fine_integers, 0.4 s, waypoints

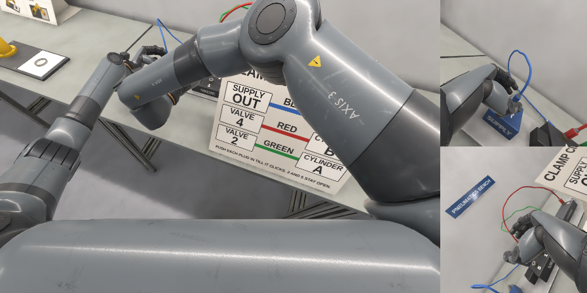R 615 105 209, 99 16 -4, 16 -98 5, 43, tips 17 17 123, 26 76 124, 6 76 125, -13 40 67. L 775 224 86, 34 -88 -33, -94 -33 -8, 29, tips 16 -24 123, 26 -70 125, 6 -69 125, -13 -41 66. Base. Head 0 62. Camera 115 1 559, 47 0 -88, 0 -100 0
61468,10520,20897,-21977,-2402,-21248,4287,1704,1689,12325,2621,7609,12425,560,7642,12482,-1308,3994,6655,77507,22366,8578,17251,-12912,12939,2912,1615,-2386,12330,2560,-6978,12464,560,-6918,12452,-1314,-4051,6638,0,0,0,3,10806

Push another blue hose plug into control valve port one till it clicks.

61474,10431,20878,-21974,-2399,-21249,4299,1713,1667,12326,2577,7620,12421,560,7663,12487,-1343,3990,6667,77981,20735,10972,17256,-12919,12938,3139,1688,-2235,12310,2537,-7017,12481,560,-7115,12452,-1320,-4051,6649,-4,0,14,3,10798
